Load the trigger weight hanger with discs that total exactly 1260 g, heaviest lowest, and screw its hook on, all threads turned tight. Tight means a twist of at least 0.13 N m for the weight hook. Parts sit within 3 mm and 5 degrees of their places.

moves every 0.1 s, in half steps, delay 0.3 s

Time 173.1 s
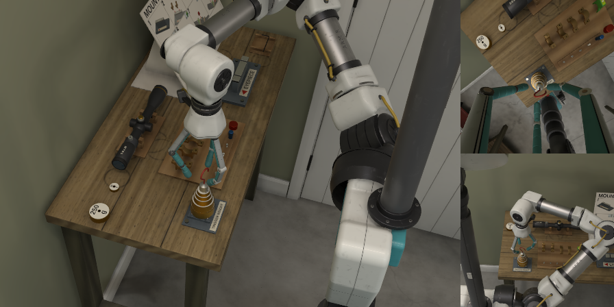C548 R502733444500600500598500517045t500471699i525515699m475514699e553654516

R476442498504500542500
R473456500504500548500
R471464499504500550500
R473468500503500548500e552502515
R473472500502500542500
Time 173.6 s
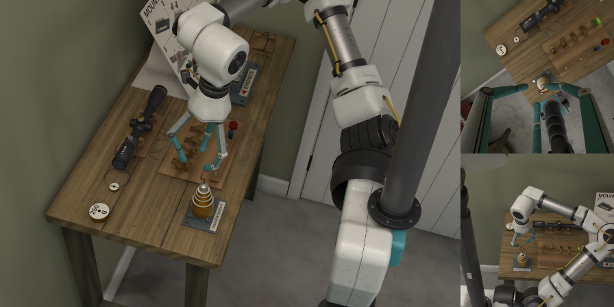C548 R498719444482598502597518519045t500471699i525515699m475514699e561650517

R480478499502500533500
R486484499502500525500
hold
R497494497
hold
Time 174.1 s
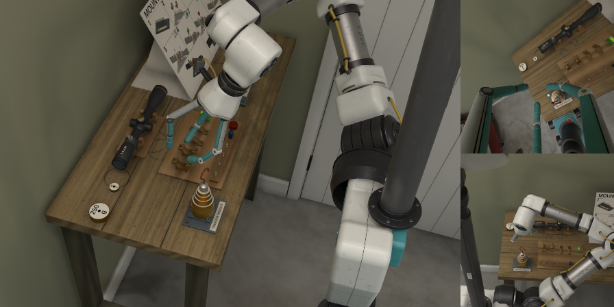C548 R491714445454589503588544519045t500471699i525515699m475514699e568649519

hold
R501498496
hold
hold
hold
